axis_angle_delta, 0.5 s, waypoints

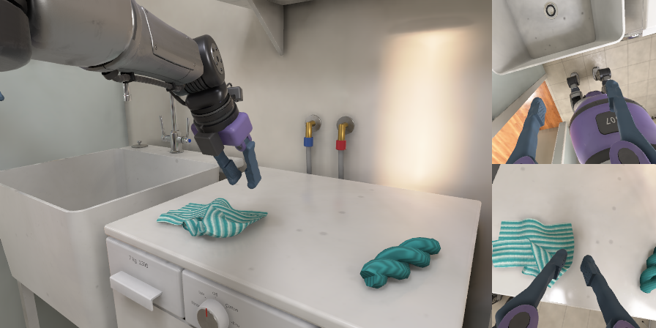R 557 -461 111, 50 0 -87, 0 -100 0, 25. L 375 93 252, 0 0 -100, 0 -100 0, 100. Camera 107 -800 273, 78 58 -24, 59 -81 -2

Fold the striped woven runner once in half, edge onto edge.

right position: 0.3 0.0 -2.5; rotation: 0.41 0.58 0.70 1.5; gripper: 4.2
left position: 0.0 0.0 0.0
